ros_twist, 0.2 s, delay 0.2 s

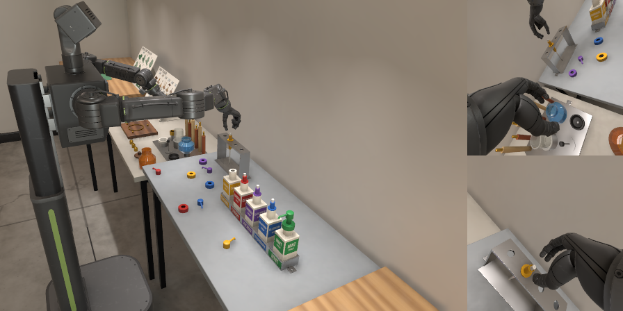R 668 -12 206, 0 -1 -100, 98 17 0, 31, tips 13 17 104, 20 61 105, 6 61 105, -9 34 55, -18 33 50. L 454 270 203, 0 0 -100, -87 50 0, 45, tips 12 -11 104, 20 -68 105, 5 -68 106, -8 -34 55, -18 -33 50. Base. Camera -51 -1329 829, 44 78 -45, 88 -47 4

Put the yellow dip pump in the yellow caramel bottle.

right_twist: {linear: {x: -0.001, y: -0.002, z: 0.000}, angular: {x: 0.00, y: 0.00, z: 0.00}}
right_gripper: {position: 0.032}
right_thumb: {thumb_x: 0.000, thumb_y: 0.000, thumb_z: 0.000}
right_index: {index_x: 0.000, index_y: 0.000, index_z: 0.000}
right_middle: {middle_x: 0.000, middle_y: 0.000, middle_z: 0.000}
right_ring: {ring_x: 0.000, ring_y: 0.000, ring_z: 0.000}
right_little: {little_x: 0.000, little_y: 0.000, little_z: 0.000}
left_twist: {linear: {x: -0.001, y: -0.002, z: 0.001}, angular: {x: 0.00, y: 0.00, z: 0.00}}
left_gripper: {position: 0.045}
left_thumb: {thumb_x: 0.000, thumb_y: 0.000, thumb_z: 0.000}
left_index: {index_x: 0.000, index_y: 0.000, index_z: 0.000}
left_middle: {middle_x: 0.000, middle_y: 0.000, middle_z: 0.000}
left_ring: {ring_x: 0.000, ring_y: 0.000, ring_z: 0.000}
left_little: {little_x: 0.000, little_y: 0.000, little_z: 0.000}
cmd_vel: {linear: {x: 0.000, y: 0.000}, angular: {z: 0.00}}
